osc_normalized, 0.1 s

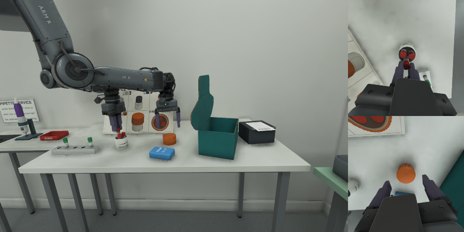R 473 -155 91, 1 0 -100, 87 -49 1, 86. L 258 -38 96, 0 0 -100, -89 -45 0, 16. Base. Camera 118 -811 330, 49 83 -25, 85 -52 -6

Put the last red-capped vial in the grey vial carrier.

[0.000, 0.000, 0.000, 0.000, 0.000, 0.000, -0.82, 0.000, -0.004, -0.033, 0.000, 0.000, 0.000, 0.75, 0.000, 0.000, 0.000]
